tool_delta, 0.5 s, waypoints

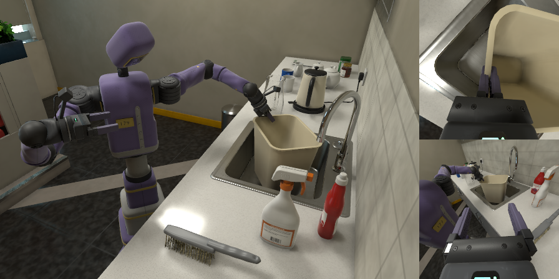R -270 357 679, 85 7 53, 52 3 -85, 68. L 285 584 1141, 61 79 4, 18 -9 -98, 3. Camera 701, 0 52 85, 100 0 0

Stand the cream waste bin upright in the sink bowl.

R500500499500500500500 L483498525499499500497
